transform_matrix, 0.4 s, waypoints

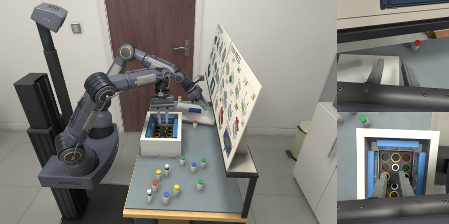R 459 -21 149, 4 -26 -96, -99 -14 0, 24. L 681 173 123, 65 -17 -74, -25 -97 0, 36. Base. Camera 559 -954 774, -7 85 -52, 100 7 -2
right matrix: 0.130 -0.991 0.037 0.459 -0.955 -0.136 -0.263 -0.021 0.265 -0.001 -0.964 0.149; gripper: 0.024
left matrix: 0.715 -0.249 0.653 0.681 -0.185 -0.969 -0.167 0.173 0.674 -0.001 -0.739 0.123; gripper: 0.036
base: 0.000 0.000 0.000

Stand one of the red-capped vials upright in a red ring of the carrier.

right matrix: 0.451 -0.890 0.070 0.490 -0.877 -0.456 -0.149 -0.136 0.165 0.006 -0.986 0.166
left matrix: 0.715 -0.248 0.653 0.706 -0.184 -0.969 -0.166 0.102 0.674 -0.002 -0.739 0.104
base: 0.000 0.000 0.001
